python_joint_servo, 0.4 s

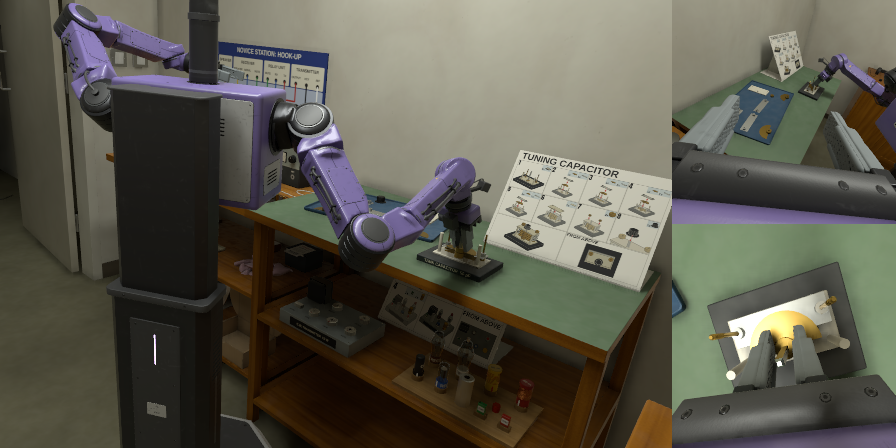R joints -47 29 -115 124 22 102 -21, 259 -616 62, 35 -24 -91, -58 -81 0, 23. L joints 144 42 28 89 56 -82 102, 531 133 394, -3 -98 -19, -100 3 0, 94. Torso joints 756. Base. Camera -1029 -520 511, 93 17 -32, 21 -97 9
right.servo_j([-0.816, 0.510, -2.009, 2.156, 0.381, 1.779, -0.366])
right.gripper.move(0.023)
left.servo_j([2.517, 0.739, 0.495, 1.554, 0.974, -1.438, 1.783])
left.gripper.move(0.094)
torso.move(0.756)
base.move(0.000, 0.000, 0.000)

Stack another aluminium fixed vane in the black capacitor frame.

right.servo_j([-0.815, 0.510, -2.017, 2.153, 0.376, 1.775, -0.365])
right.gripper.move(0.038)
